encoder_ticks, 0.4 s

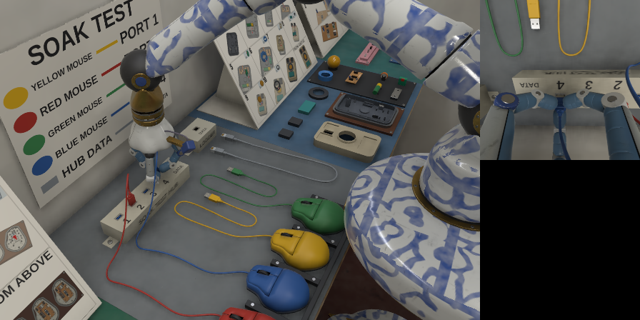R joints 10 63 36 76 -43 53 -23, 623 101 52, 4 -2 -100, 51 86 0, 9, tips 0 -12 131, 12 7 131, -11 6 131. Torso joints 585. Base. Camera 131 616 675, 37 -66 -65, -87 -49 0
2161,2766,2457,2909,1558,2652,1786,9,0,-12,131,12,7,131,-11,6,131,585,0,0,2048

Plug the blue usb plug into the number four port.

2157,2780,2452,2898,1555,2647,1785,0,0,-2,124,-4,-3,119,4,-2,120,585,0,0,2048
